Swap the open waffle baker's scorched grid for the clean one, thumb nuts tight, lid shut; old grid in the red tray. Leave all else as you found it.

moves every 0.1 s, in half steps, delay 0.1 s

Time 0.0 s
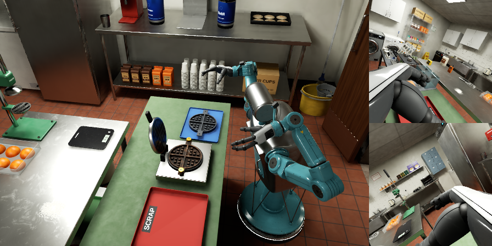C539 R530712610426523436433490574096t515488623i521606624m504606625e602741681 L549698468416541535541506591096t515512623i521394624m504394625e631726428

hold
R500498500 L500498500
R502490501e507490499 L502490501e510490502
R504480500e513478500 L504480500e517478506
R506470501e518466499 L506470501e522468506
R504464500499500502500e520456500 L504464500499500502500e523458506
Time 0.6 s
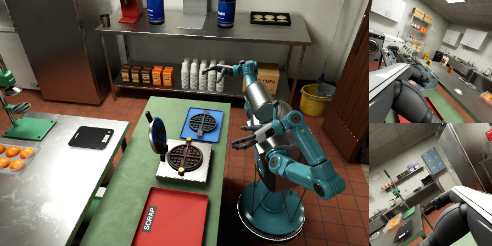C539 R531709610426523436433490574096t515488623i521606624m504606625e605737681 L550694468416541535541506591096t515512623i521394624m504394625e634722429

R502456501e522448499 L502456501e525450507
R502448501e526440496 L504450502e525444512
R502446501e527438495 L502446501e523442513
R500452500e524442496 L501452498e520446509
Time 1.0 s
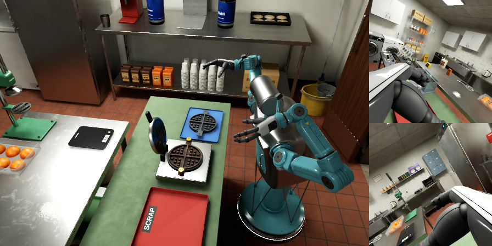C539 R532699610426522436433490574096t515488623i521606624m504606625e611724680 L550684469416541535541507591096t515512623i521394624m504394625e639710431

R500454500e521444497 L500456500e519450507
R500460500e517448497 L500460500e517452506
R502460501e516450499 L500458500e517452506
R500462500e516450499 L500460500e517452506
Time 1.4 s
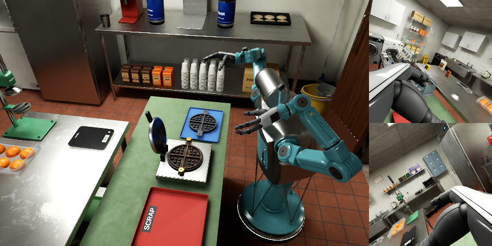C539 R532689610426522436433490574096t515488623i521606624m504606625e615713680 L550675469416541535541507591096t515512623i521394624m504394625e643699433

R500458500e517448497 L500458500e515452505
R500460500e514448498 L500460500e515452505
R500458500e514446498 L500458500e515450507
R500460500e514448498 L500460500e515450505
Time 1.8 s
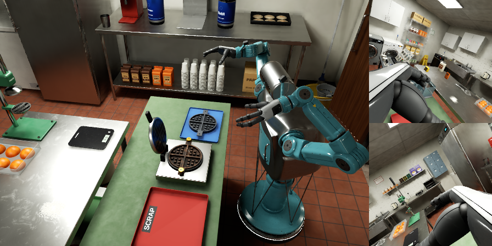C539 R532680610426522436433490574096t515488623i521606624m504606625e618701679 L550666469416541535541507591096t515512623i521394624m504394625e646688434

R500458500e515446496 L500458500e513450506
R500458500e512448497 L500460500e513452506
R500458500e512448497 L498458499e513450506
R500460500e510448498 L498460499e513450506
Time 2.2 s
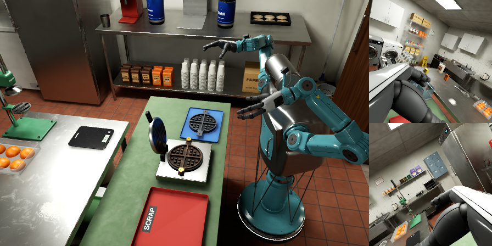C539 R532671610426522436433490574096t515488623i521606624m504606625e621690678 L550657469416541535541507591096t515512623i521394624m504394625e649677436

R499456502e511446496 L500456500e511448505
R497456501e511446496 L500456500e510448507
R498460499e509446495 L498458499e510450507
R498462499e508450497 L498462499e509452504
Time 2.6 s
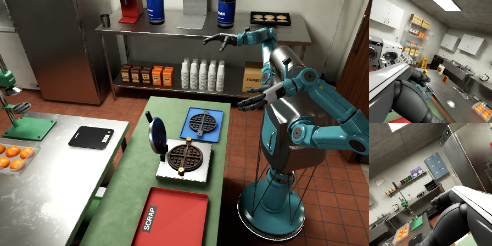C539 R531662610426522436433490574096t515488623i521606624m504606625e623678678 L550647469416541535541507591096t515512623i521394624m504394625e651666437

R498460499e508450497 L497460501e509452504
R500460500e505450498 L497460501e508452506
R499458502e505450498 L498458499e508450506
R497458501e506448496 L498458499e508450506
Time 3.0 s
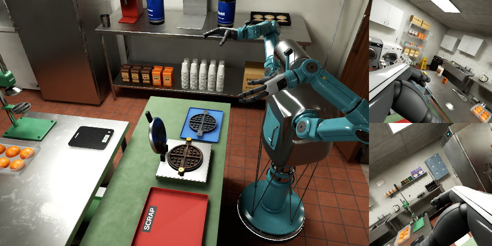C539 R531653610426522436433490574096t515488623i521606624m504606625e625667677 L550639469416541535541507591096t515512623i521394624m504394625e653656438

R498462499501500498500e503450497 L498462499501500498500e506450505
R498468499e500456500 L498468499e507454503
R497476501e499464502 L497476501e506462501
R497486501e499478502 L497486501e504476500
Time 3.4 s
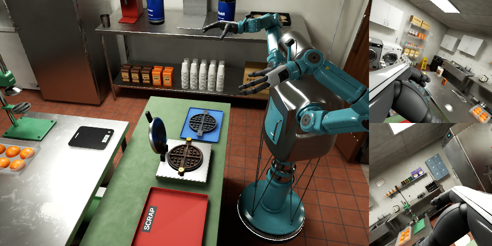C539 R531646610426523436433490574096t515488623i521606624m504606625e625658677 L549631468416542535541506591096t515512623i521394624m504394625e654646439

Re497494501
R498500499 L498498499
hold
hold
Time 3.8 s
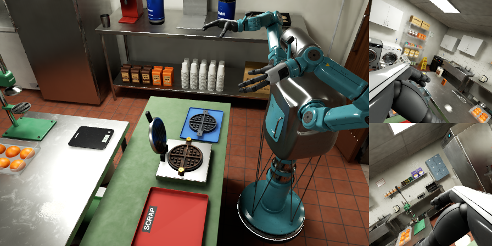C539 R530645610426523436433490574096t515488623i521606624m504606625e625657677 L549630468416542535541506591096t515512623i521394624m504394625e654645439

hold
B500501499
B502507494
B506519485
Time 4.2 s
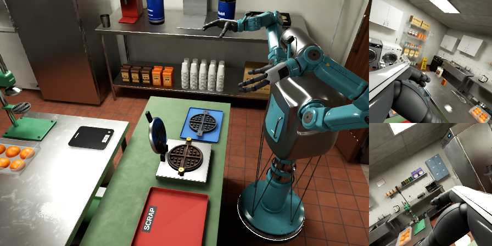C539 R531645610426523437433490574096t515488623i521606624m504606625e625657676 L549630469416542536542506591096t515512623i521394624m504394625e653645438

B511532475
B516543467
B519551460
B520555457
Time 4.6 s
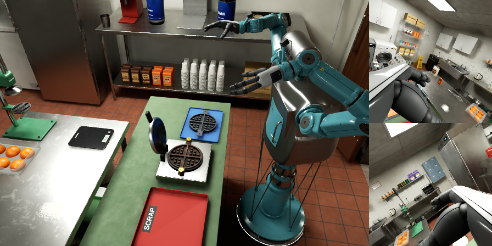C539 R532645604421523443440490579096t515488623i521606624m504606625e632657659 L538630461420542542549506587096t515512623i521394624m504394625e637645419

B520556456
B519553459
B516546464
B513536471
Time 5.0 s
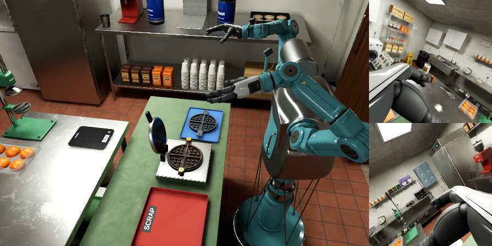C539 R532644593414523454451490587096t515488623i521606624m504606625e639657636 L519630450426542553560506580096t515512623i521394624m504394625e613645397

B509524479
B504511490
hold
hold
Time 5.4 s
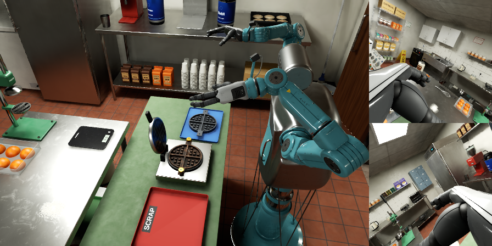C539 R531645589412523459456490589096t515488623i521606624m504606625e641657629 L511630448429542557564506576096t515512623i521394624m504394625e605645392

hold
hold
hold
hold
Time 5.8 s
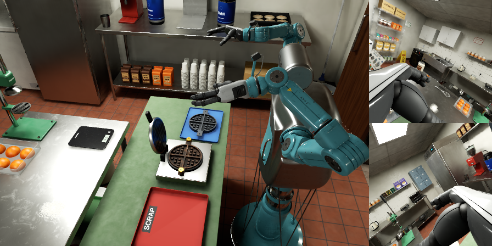C539 R532645590412523458455490589096t515488623i521606624m504606625e641657629 L512630448429542556564506577096t515512623i521394624m504394625e606645392

hold
R498510510503496497500t500504501i500497501m500496500 L494524489494508499500t500497501i500503501m500504500
R493522519505492494500t500509501i500491501m500491500 L487552476487516499500t500491501i500509501m500509500
R492534527507488490500t500510501i500489501m500488500 L478574470485524500500t500488501i500511501m500512500
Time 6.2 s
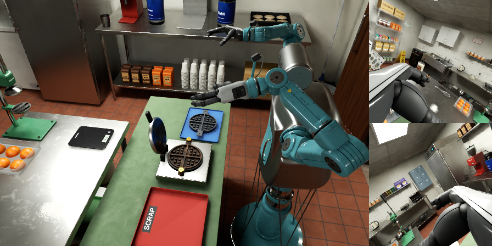C539 R532646591413525457454490588096t515490624i521604625m504604625e640660631 L511633447431544558567508574096t515511624i521396625m504396625e604650387

R489540533509486489500t500513500i500488500m500488500 L477588469481528498500t500489500i500512500m500512500
R489542533511484490500t500512500i500489500m500488500 L478592477480530500500t500489500i500511500m500512500
R490544531511484490500t500512500i500489500m500488500 L478590486480530500500t500488500i500511500m500512500
R489546528511484490500t500513500i500489500m500488500 L479584493483528499500t500487500i500511500m500512500
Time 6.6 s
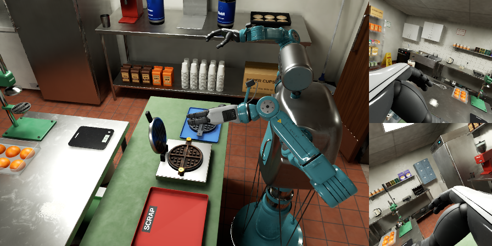C539 R530655598420534450443488582067t515506624i521588626m504588625e638674638 L507652441444552564581517557068t515496624i521412626m504412625e594672376

R488548525513484491500t500512500i500489500m500488500 L481576498483524499500t500488500i500511500m500512500
R488550521513484491500t500504500i500498500m500499500 L482566505485522500500t500497500i500502500m500501500
R488554516513484491500t501518497i500488498m500494499 L485562509487520499500t501483497i500511498m500506498e428606513
R485558513515484491500t500501500i500496500m500497500 L483570512487522499500t500499500i500504500m500503500e437604522
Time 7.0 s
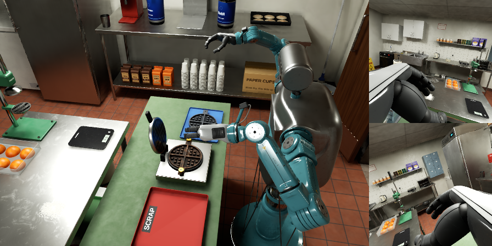C539 R528666602430544444433485573046t515517624i521578626m504579625e630692642 L504668442456560567590523538047t515484624i521422626m504422625e580696375

R485564509517480492500t500507499i500493499m500495499 L481580518483526499500t500499500i500502500m500501500
R483572503519478493500t499495501i500502501m500499500 L481588527480530500500t501486497i500510498m500506499
R482580496520476494500 L481592536479532502500t500501500i500499500m500501500
R478590486524474496500 L480598544478534501500
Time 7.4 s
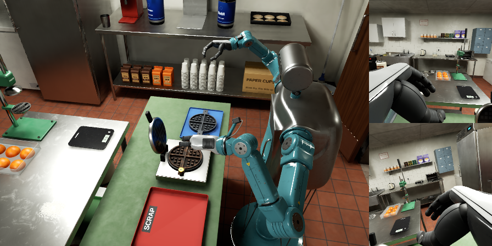C539 R525681603441555441422480559036t515522624i521572625m504574625e623709641 L500686447470568567595526516028t516473623i521432624m504427624e574712380

R474600475526470496500t500498500i500501500 L479600550478534501500m500498501
R472606461528468497500 L479598556478534501500
R472608450529468498500 L481596560477534503500e467538529
R471606443530468501500 L482596562475532502500
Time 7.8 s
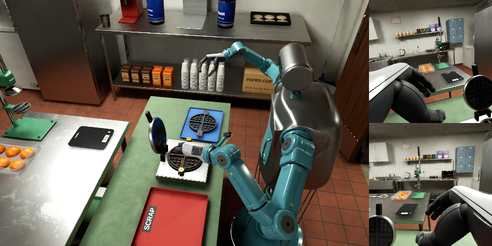C539 R520703597456568441411473536039t515520624i521574626m504574625e620717639 L496708458486579560596527487039t515480624i521426625m504426625e569719384

R469604437530468501500 L483596565474532504500
R469600433531466499500 L484594568474532504500
R468600430532466497500 L486594568472532503500
R466600430534466498500 L486592568472532505500
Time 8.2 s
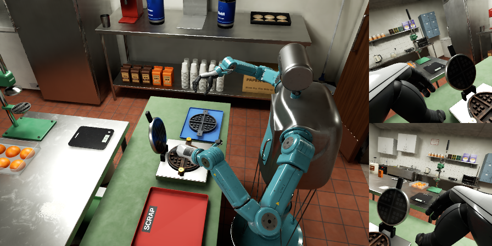C539 R514726583470581450405469506039t515520624i521574626m504574625e609727634 L493729471497589545588523460039t515480624i521426625m504426625e559728395

R466600430537466497500 L488592569471530506500
R466600431538464493500 L490592570471530506500
R463600432542462491500 L490594570469532505500
R460600433545462488500 L490596570468532507500
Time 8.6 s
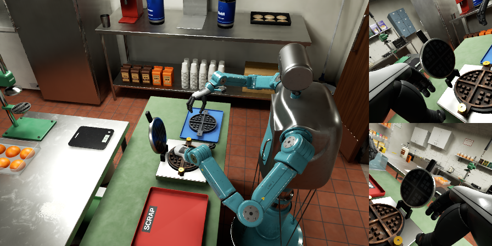C539 R507748569485593468407476472039t515520624i521574626m504574625e593734624 L491750486502597524575515436039t515480624i521426625m504426625e550734408

R460598438545462488500 L491592568468530507500
R469580453538468489500 L493574554473524505500
R478556470530478492500 L495552540480518504500
R489528486517488497500 L499528522489510504500
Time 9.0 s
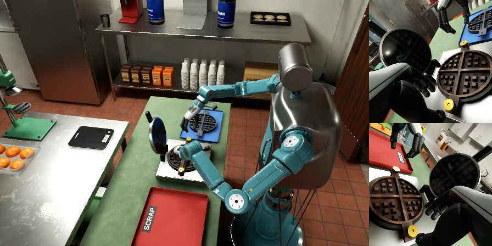C539 R500768558499600495417497445039t515520624i521574626m504574625e578735612 L489768498501600503560501420039t515480624i521426625m504426625e544737422

hold
R500500500500500500500
hold
R500500500500502500500t500502500i500499500m500498500 Lt500499500i500502500m500501500
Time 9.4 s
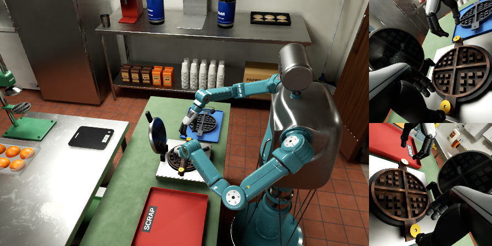C539 R499770558500600500419500442039t515520624i521574626m504574625e577735611 L489770499500600500557500418039t515480624i521426625m504426625e544737423

R500504500500510500500t501505499i500496499m500499500 L500506500t500495500i500503500m500502500
R500508500498518499500t500501500i500499500m500499500 L500512500t500499500i500501500m500501500
R500512500498528499500t500505499i500496499m500499500 L499518502t500493499i500504499m500502499
R500514500500534500500t500499500i500501500 L499522502t500501500i500499500m500500501
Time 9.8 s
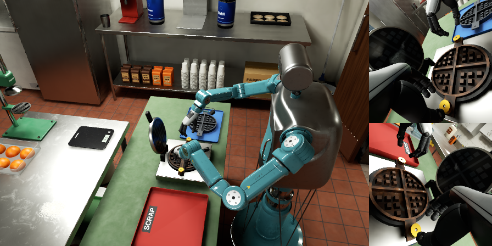C539 R499771558500600500413500450035t515522624i521572625m504573625e578737610 L489771499500600500558500418035t515478624i521428625m504427625e544738423

R500516500499536502500 L499524502m500500501
R500516500500536500500t500497501 L499522502
R500516500500536500500 L499522502
R500516500500536500500 L499522502502500501500m500500499
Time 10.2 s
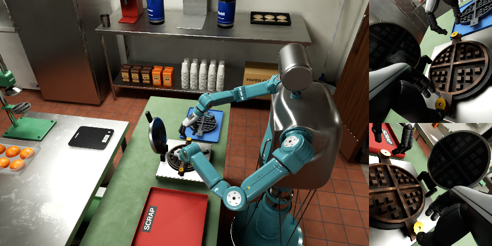C539 R499774558500600499403500475036t515521624i521572625m504572625e579741608 L489776500500600500557500418035t515478624i521427625m504428626e545739424

R500516500500536500500 L501520503
R499512502502534501500 L501516503
R500512500502534501500 L500514500
R500514500500534500500 L500512500
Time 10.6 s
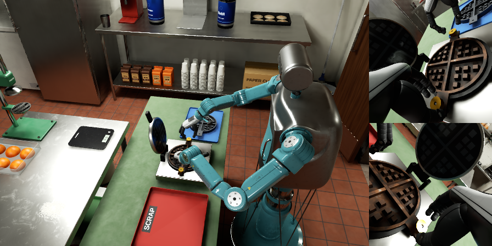C539 R499777558500600500400500501036t515521624i521572625m504572625e579745603 L489780500500600500557500418036t515478624i521427625m504428625e546741424

R500518500500526500500 L500512500
R500524500500516500500 L500512500
R500524500500508500500 L500510500
R500518500 L500506500
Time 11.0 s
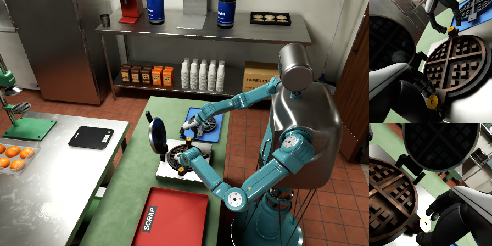C539 R499782558500600499402500518036t515521624i521572625m504572625e579748600 L489783500500600500557501418036t515478624i521427625m504428625e547742424

L500504500
R500504500
hold
hold
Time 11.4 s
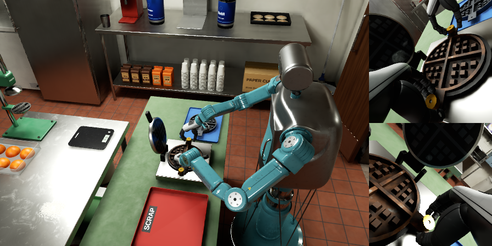C539 R499784558500600499402500518036t515521624i521572625m504572625e580748599 L489784500500600500557501418036t515478624i521427625m504428625e547742424

Rt500504500i500498500m500498500 Lt500498500i500502500m500502500
Rt500506500i500496500m500496500 Lt500496500i500504500m500504500
Li500504500
Rt500505500i500496500m500496500 Lt500497500i500504500m500504500
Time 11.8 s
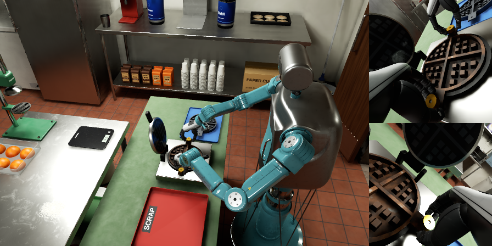C539 R499784558500600499402500518028t515526624i521569625m504569625e580748599 L489784500500600500557501418029t515475624i521431625m504431625e547742424

Rt500504500i500496500m500496500 Lt500497500i500504500m500504500
Rt500504500m500496500 Lt500497500i500504500m500504500
Rt500504500i500501500m500496500 Lt500497500i500504500m500504500
Rt500501499i500499500m500501500 Lt500497500i500505500m500502500
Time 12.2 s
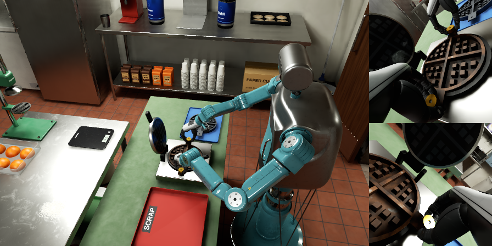C539 R499784558500600499402500518023t515529625i521568625m504565625e580748599 L489784500500600500557501418021t516472624i521436625m504435625e547742424

Rt500507498i500495499m500499499 Lt499501500i500505500m500499500
Rt501514496i500490498m500496499 Lt499500500i500501500m500501500
Rt501512497i499491498m500496499 Lt500493498i500504498m500503499
Rt501512497m500496499 Lt501486496i500507497m500505498
R500500500500496500500t501513496 L500500500500496500500t501487497
R502500501500472500500i500491497 L500500500500470500500i499507498
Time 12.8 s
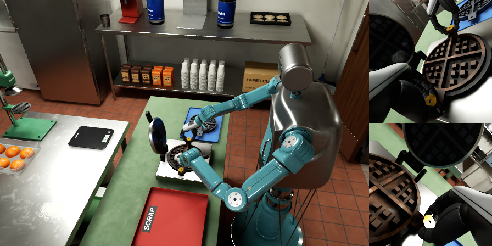C539 R499784558500600499401500517020t515530624i521566625m504565625e580748600 L489784500500600500558500419019t516470624i522438625m504435625e547742424

R502500501500444500500m500496498 L500500500500444500500
R502500501500432500500t501513496i500490497 L498498499500432500500m500505499
R501500498500430500500t500514496i499489497m500495498 L498500499500430500500t502490497
R503500499500428500500t500516495i499488496 L498500499500430500500
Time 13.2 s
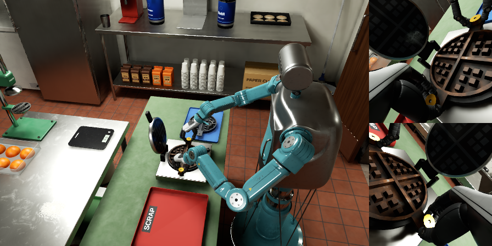C539 R499784558500600500404500472020t516531624i521566625m504565625e581743607 L489784501500600500588500453019t515470624i521437625m504435625e550747429

R502498501500434500500 L498500499500434500500t502489497i500508498m500506498
R500498500500458500500i500487497m501494498 L501500498500458500500t502487497i500510497
L501500498500484500500t501489497i499508497
Lt501488497i499510497
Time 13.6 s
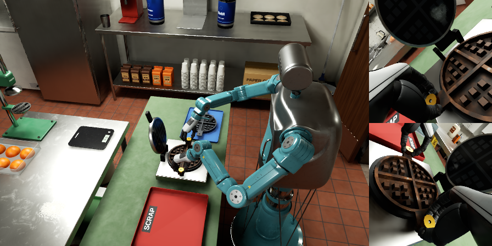C539 R499784558500600500418500443020t515531624i521566625m504565625e579739610 L488784501500600501599500483018t516469624i522437625m504435625e551751435

Lt501486495i499511496m501507497
Rt501512496i499491497m500496498 Lt501489496i499509497m500505498
Rt500504499i500497499m500499499 Lt500496499i500503499m500502499
R504498500t500499500i500501500m500501500 L503498497t500501500i500499500m500499500
R512496503t500499500i500501500m500501500 L513496495t500501500i500498500m500498500
R520496505t500498500i500501500m500501500 L522496490t500502500i500498500m500498500
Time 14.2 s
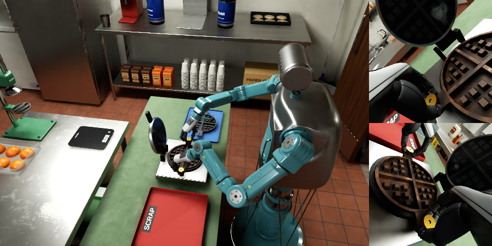C539 R499783558500600500417499444023t515530624i521568626m504567625e580739611 L489783501500600501599500483021t516470624i522435625m504433626e552751435

R531496495t500497500i500501500m500501500 L522498477t500503500m500499499
R541498482t500493500i500502499m501502499 L518498460t500506500i499500499m500499499
R547500484t500492500i500503499m501500498 L523500460t500508501i498501499m500496499
R542502500t500493500i500503500m502495497 L530500472i498505498m500496500
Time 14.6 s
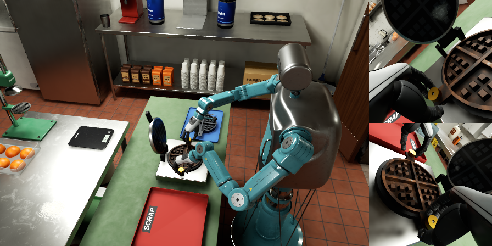C539 R505783556499600499418499443035t515525624i521572625m503579627e584740613 L491783495499600501599501484034t516474624i522421627m504429625e555751429

R527502523501500498500 L536500499t499504500i499506498
R510500540m500496498 L532500521i500505498e504504502
R492500547 L526502539i500503499
R477502551m499498500 L520502553t500501500i501501500
